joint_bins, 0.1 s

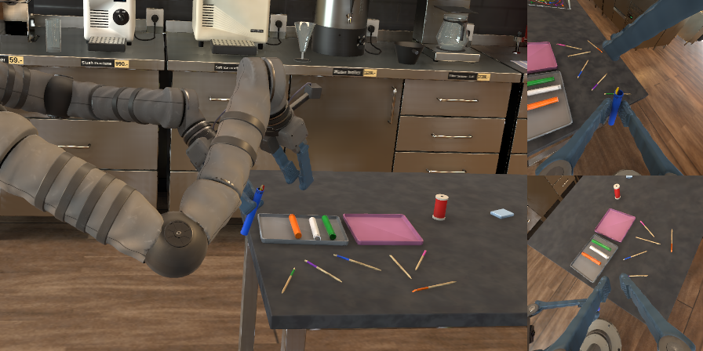R joints 50 45 -23 104 96 -119 -118, 634 -333 194, 53 13 -84, 16 -99 -5, 19. L joints 71 3 -76 79 82 -56 26, 576 -264 124, 25 -74 -63, -90 -41 12, 14. Camera -271 -1370 699, 58 74 -35, 80 -60 7

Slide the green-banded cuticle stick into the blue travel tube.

133 123 117 117 134 113 124 39 121 125 125 136 98 130 129 0
